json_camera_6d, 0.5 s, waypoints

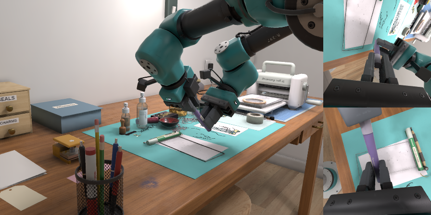R 128 40 832, -60 77 -22, -61 -26 75, 13. L 75 -10 769, 44 58 69, 42 -81 41, 14. Camera 322, 3 -97 -24
{"right": {"position": [0.128, 0.040, 0.832], "rotation": [-0.520, -0.580, -0.627, -0.608, -0.264, 0.749], "gripper": 0.013}, "left": {"position": [0.075, -0.010, 0.769], "rotation": [-0.797, -0.107, 0.595, 0.417, -0.810, 0.412], "gripper": 0.014}}

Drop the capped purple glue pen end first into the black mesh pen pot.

{"right": {"position": [0.124, 0.037, 0.828], "rotation": [-0.513, -0.583, -0.629, -0.612, -0.266, 0.745], "gripper": 0.008}, "left": {"position": [0.072, -0.014, 0.764], "rotation": [-0.795, -0.105, 0.597, 0.417, -0.809, 0.414], "gripper": 0.009}}
